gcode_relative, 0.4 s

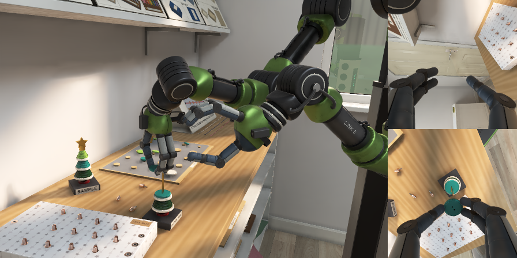R 596 152 961, 1 0 -100, -67 75 0, 27, tips 0 -22 145, 12 22 146, -12 22 146. L 507 338 1092, 96 26 -13, -13 -3 -99, 53, tips 0 35 145, 12 -35 146, -12 -35 146. Base. Camera 512 907 1265, -1 -96 -26, -100 0 4

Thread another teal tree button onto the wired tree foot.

T1 G91 G1 X-6.5 Y-5.7 Z0.5 A-0.5 B0.1 C0.0 S12.3
T2 G91 G1 X0.0 Y0.0 Z0.0 A0.0 B0.0 C0.0 S53.3
